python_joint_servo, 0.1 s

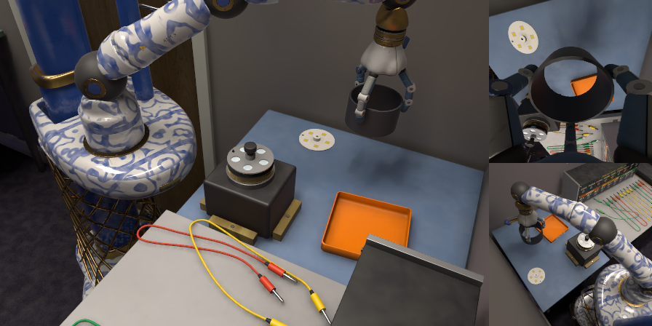R joints -48 51 -3 44 2 86 65, 481 438 977, 0 -1 -100, 94 -34 0, 109, tips 0 -62 147, 55 32 147, -54 31 147. Torso joints 475. Base. Camera 921 -311 1516, -58 49 -65, 65 76 -1
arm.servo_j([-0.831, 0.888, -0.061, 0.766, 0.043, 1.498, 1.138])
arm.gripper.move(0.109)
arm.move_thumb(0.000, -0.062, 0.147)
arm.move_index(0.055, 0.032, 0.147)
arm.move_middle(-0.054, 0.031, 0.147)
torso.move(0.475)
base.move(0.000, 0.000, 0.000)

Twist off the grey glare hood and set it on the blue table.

arm.servo_j([-0.854, 0.996, -0.087, 0.714, 0.062, 1.436, 1.304])
arm.gripper.move(0.094)
arm.move_thumb(0.000, -0.032, 0.144)
arm.move_index(0.015, 0.009, 0.140)
arm.move_middle(-0.015, 0.008, 0.140)
